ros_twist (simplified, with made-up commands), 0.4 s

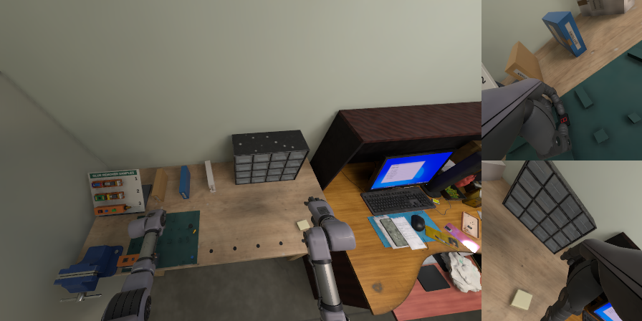R 445 -337 1108, 8 -22 -97, 100 -2 9, 96, tips 15 -12 123, 26 105 124, 5 106 125, -16 106 122, -40 102 103. L 555 399 882, -10 2 -99, -99 -6 10, 7, tips 15 -30 109, 22 -60 110, 5 -44 70, -11 -40 62, -27 -38 57. Base. Camera 235 -7 1804, 61 -6 -79, -9 -100 0

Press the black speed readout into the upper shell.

right_twist: {linear: {x: 0.000, y: 0.000, z: 0.000}, angular: {x: 0.00, y: 0.00, z: 0.00}}
right_gripper: {position: 0.096}
right_thumb: {thumb_x: 0.000, thumb_y: 0.000, thumb_z: 0.000}
right_index: {index_x: 0.000, index_y: 0.000, index_z: 0.000}
right_middle: {middle_x: 0.000, middle_y: 0.000, middle_z: 0.000}
right_ring: {ring_x: 0.000, ring_y: 0.000, ring_z: 0.000}
right_little: {little_x: 0.000, little_y: 0.000, little_z: 0.000}
left_twist: {linear: {x: -0.001, y: 0.001, z: 0.031}, angular: {x: 0.00, y: 0.00, z: -0.02}}
left_gripper: {position: 0.000}
left_thumb: {thumb_x: 0.002, thumb_y: -0.005, thumb_z: -0.003}
left_index: {index_x: 0.001, index_y: 0.006, index_z: -0.003}
left_middle: {middle_x: 0.000, middle_y: 0.000, middle_z: -0.006}
left_ring: {ring_x: 0.000, ring_y: -0.004, ring_z: -0.005}
left_little: {little_x: 0.000, little_y: -0.002, little_z: -0.005}
cmd_vel: {linear: {x: 0.000, y: 0.000}, angular: {z: 0.000}}
